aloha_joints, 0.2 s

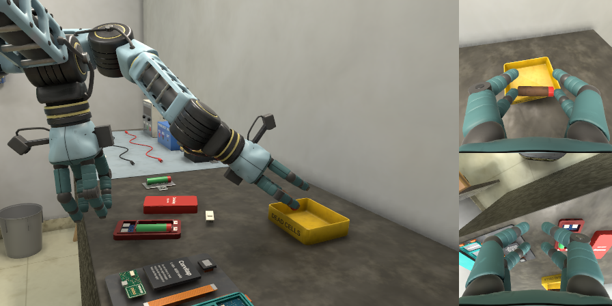R joints 116 23 -113 121 94 -67 0, 380 -31 957, 17 2 -99, -7 100 0, 17, tips 19 -17 131, 19 17 131, -19 17 131, -19 -17 131. L joints 98 7 -123 68 -135 57 11, 715 78 960, 82 18 -55, 21 -98 0, 50, tips 19 33 131, 19 -33 131, -19 -37 133, -19 39 133. Torso joints 692. Base. Camera 561 -544 1178, 6 97 -24, 100 -5 5
[1.712, 0.126, -2.140, 1.184, -2.349, 0.998, 0.187, 0.44, 0.019, 0.033, 0.131, 0.019, -0.033, 0.131, -0.019, -0.037, 0.133, -0.019, 0.039, 0.133, 2.018, 0.400, -1.978, 2.109, 1.642, -1.174, 0.001, 0.15, 0.019, -0.017, 0.131, 0.019, 0.017, 0.131, -0.019, 0.017, 0.131, -0.019, -0.017, 0.131, 0.692, 0.000, 0.000, 0.000]

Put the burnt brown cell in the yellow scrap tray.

[1.692, 0.128, -2.143, 1.127, -2.348, 0.933, 0.143, 0.45, 0.019, 0.033, 0.131, 0.019, -0.033, 0.131, -0.019, -0.026, 0.132, -0.019, 0.024, 0.131, 2.018, 0.399, -1.978, 2.108, 1.642, -1.174, 0.000, 0.16, 0.019, -0.017, 0.131, 0.019, 0.017, 0.131, -0.019, 0.017, 0.131, -0.019, -0.017, 0.131, 0.692, 0.000, 0.000, 0.000]
